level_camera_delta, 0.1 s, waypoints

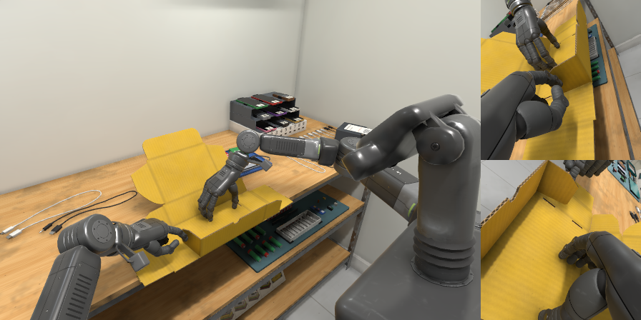R -41 548 698, -1 100 0, -78 0 -63, 77, tips 15 0 124, 20 92 126, 4 92 125, -13 95 122, -27 94 107. L -169 534 505, 13 97 20, -51 24 -83, 0, tips 33 -78 95, 29 -109 122, 6 -40 64, -10 -38 59, -22 -37 55. Base. Camera 1384, 1 47 88, 100 -3 0

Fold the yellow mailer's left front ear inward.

R503517501502500496499t499500500i500501500m500501501r500500500l500502500 L554507526500498500500t500500500i499497499m500500501r500500500l500499500 B500500500
